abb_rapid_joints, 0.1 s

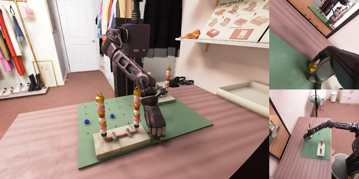R joints 83 24 -117 46 78 -34 46, 692 -206 21, 0 0 -100, 99 -11 0, 22, tips 13 15 104, 13 64 106, 5 36 62, -8 34 56, -18 33 50. Torso joints 660. Base. Camera 992 -435 370, -83 38 -41, 41 91 1
MoveAbsJ [83.5,23.8,-117.1,46.4,78.3,-34.0,46.0], vmax, fine, tool0;
g_MoveTo 22.1;
Set_thumb [12.7,15.1,104.3];
Set_index [12.9,63.5,105.6];
Set_middle [4.8,36.1,62.1];
Set_ring [-8.0,33.5,55.7];
Set_little [-18.3,33.2,49.5];
Set_torso [660.1];
Set_base [0.0,0.0,0.0];

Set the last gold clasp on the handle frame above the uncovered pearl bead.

MoveAbsJ [83.1,23.5,-117.0,45.6,78.4,-33.8,45.6], vmax, fine, tool0;
g_MoveTo 21.8;
Set_thumb [13.2,14.9,104.3];
Set_index [12.8,63.7,105.4];
Set_middle [4.8,36.6,61.8];
Set_ring [-8.1,33.9,55.2];
Set_little [-17.9,33.2,49.2];
Set_base [-0.1,0.0,0.0];
